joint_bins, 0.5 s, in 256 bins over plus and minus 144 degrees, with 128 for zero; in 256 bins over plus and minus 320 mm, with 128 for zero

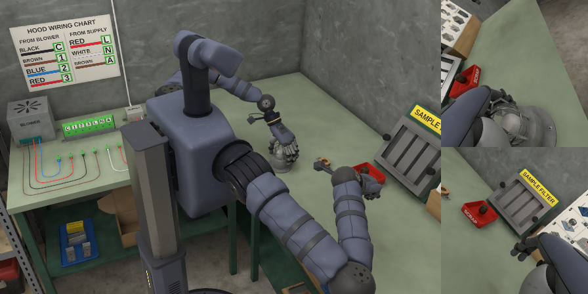R joints 16 74 -24 138 41 -61 48, 452 -262 1021, 19 4 -98, 96 20 19, 70, tips 15 4 124, 24 89 126, 6 89 125, -10 40 66, -21 39 60. L joints 88 52 -115 100 115 -36 -51, 485 174 905, -1 1 -100, -18 98 1, 83, tips 15 3 124, 21 -96 125, 4 -96 126, -12 -96 122, -27 -97 106. Torso joints 751. Base. Camera -384 -891 1911, 40 71 -57, 86 -51 -3

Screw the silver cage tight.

128 128 128 128 128 128 128 185 128 128 128 128 128 128 128 128 128 128 128 128 128 128 128 136 128 117 137 89 138 186 221 128 128 128 128 128 128 128 128 128 128 128 128 128 128 128 128 128 128 128
